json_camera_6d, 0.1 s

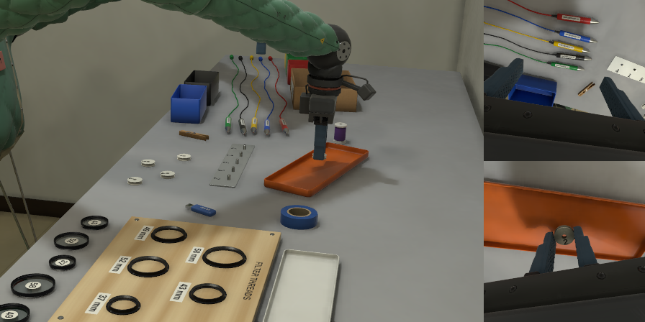R 154 -20 1598, -4 94 33, -16 32 -93, 27. L 45 -267 1835, -4 94 33, -3 33 -94, 110. Camera 540, 4 -94 -33
{"right": {"position": [0.154, -0.020, 1.598], "rotation": [0.986, 0.093, -0.141, -0.163, 0.322, -0.932], "gripper": 0.027}, "left": {"position": [0.045, -0.267, 1.835], "rotation": [0.999, 0.051, -0.019, -0.035, 0.326, -0.945], "gripper": 0.110}}

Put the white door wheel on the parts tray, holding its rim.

{"right": {"position": [0.154, -0.019, 1.598], "rotation": [0.986, 0.093, -0.140, -0.163, 0.323, -0.932], "gripper": 0.018}, "left": {"position": [0.045, -0.267, 1.835], "rotation": [0.999, 0.051, -0.019, -0.034, 0.327, -0.944], "gripper": 0.110}}
